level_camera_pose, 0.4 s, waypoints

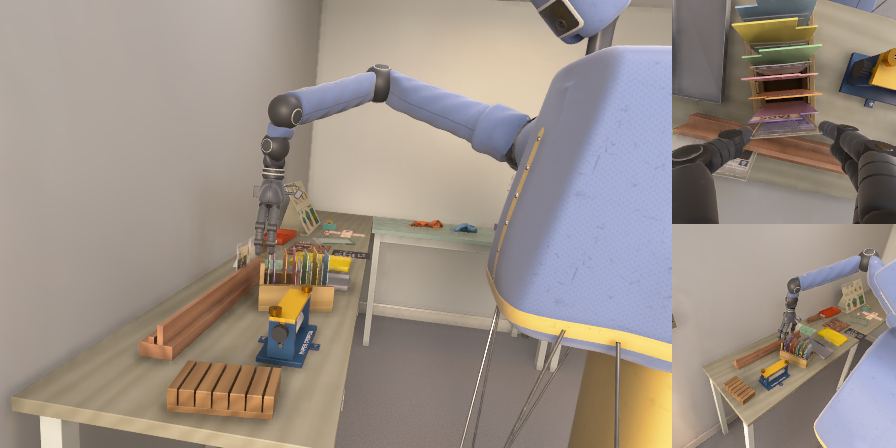R -169 248 1054, -1 100 0, 4 0 -100, 94, tips 0 -52 177, 15 54 178, -15 75 178. Camera 428, 2 17 99, 100 -9 0
R458562514499600500504500400094t500500500i500500500m500500500

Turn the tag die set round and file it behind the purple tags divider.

R458563513498600500505500400091t500502500i500497500
